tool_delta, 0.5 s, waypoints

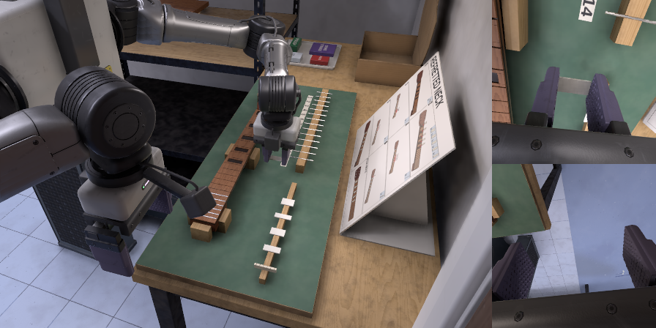R -139 364 326, 0 100 0, -29 0 -96, 94. L 66 544 721, 4 99 13, 95 0 -31, 31. Base. Camera 638, -1 62 78, 100 1 0

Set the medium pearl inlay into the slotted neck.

R500501500500500500500 L575412514500486499494 B500500500
